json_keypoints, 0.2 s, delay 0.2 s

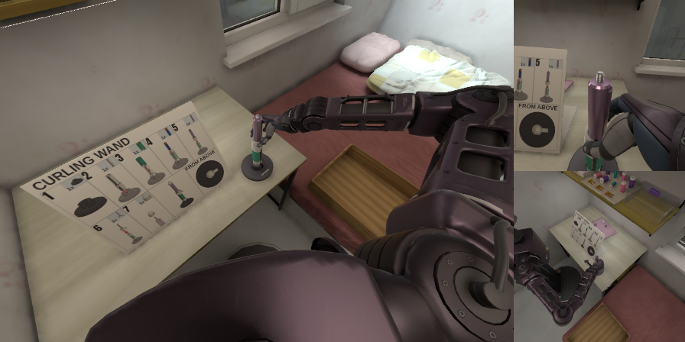R 472 -91 934, -14 57 -81, 97 23 0, 30, tips 13 16 105, 20 57 105, 5 58 105, -8 36 47, -18 35 43. Base. Camera 116 -16 1359, 49 -10 -87, -20 -98 0
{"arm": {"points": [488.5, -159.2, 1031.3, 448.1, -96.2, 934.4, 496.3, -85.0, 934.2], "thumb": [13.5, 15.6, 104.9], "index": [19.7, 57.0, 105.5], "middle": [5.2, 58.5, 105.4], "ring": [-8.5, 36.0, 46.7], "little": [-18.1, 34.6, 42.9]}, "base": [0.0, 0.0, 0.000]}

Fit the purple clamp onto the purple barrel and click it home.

{"arm": {"points": [488.4, -159.1, 1031.4, 440.6, -97.7, 934.5, 503.6, -83.1, 934.2], "thumb": [13.2, 9.5, 104.9], "index": [19.9, 67.5, 105.6], "middle": [5.2, 67.0, 105.5], "ring": [-8.4, 34.0, 51.7], "little": [-17.1, 32.6, 45.0]}, "base": [-0.1, 0.0, 0.000]}
